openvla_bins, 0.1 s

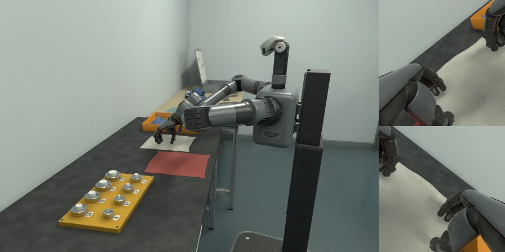R -90 32 1629, -7 97 22, -99 -10 11, 44, tips 16 17 124, 26 77 125, 6 77 125, -15 77 121. L -121 77 1464, -4 93 36, 96 13 -24, 43, tips 17 -16 123, 26 -76 124, 6 -77 125, -15 -77 121. Base. Camera 523, 2 -96 -28

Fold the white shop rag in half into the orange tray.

128 129 128 128 128 128 116 128 128 128 128 128 128 128 128 128 128 128 128 128 129 128 128 128 128 116 128 128 128 128 128 128 128 128 128 128 128 128 128 128 128
